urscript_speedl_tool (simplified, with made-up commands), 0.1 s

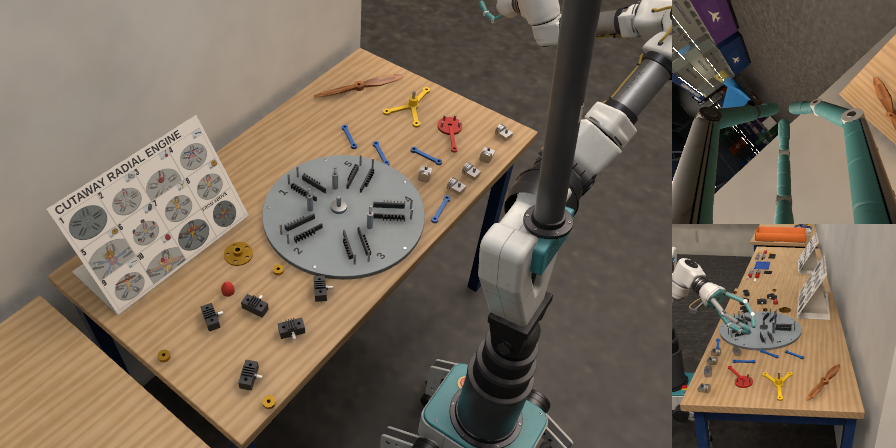R 403 1014 1709, -29 45 84, -80 37 -47, 15, tips 0 -14 199, 12 7 200, -12 7 200. Base. Camera 1346, 0 76 65, 100 1 0

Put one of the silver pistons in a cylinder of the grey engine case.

speedl(in_tool([0.110, 0.103, 0.010, -0.37, 0.12, -0.13]), a=5)
rq_move(233)
set_thumb([0.000, 0.000, 0.000])
set_index([0.000, 0.000, 0.000])
set_middle([0.000, 0.000, 0.000])
set_base([0.000, 0.000, 0.00])
